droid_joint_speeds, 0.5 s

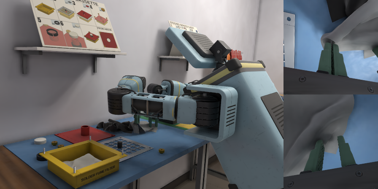R joints 123 16 -89 87 -90 91 -79, 535 -37 33, 0 -1 -100, -49 -87 1, 27. L joints 123 24 -81 91 90 -98 67, 544 95 77, 0 -1 -100, 1 -100 1, 2. Torso joints 306. Base. Camera -293 997 410, 66 -74 -15, -74 -67 4

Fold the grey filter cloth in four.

[-0.01, 0.00, 0.00, 0.02, -0.01, -0.01, 0.24, 0.76, 0.00, 0.01, 0.00, 0.01, 0.00, 0.00, 0.00, 1.00, 0.000, 0.000, 0.000, 0.000]
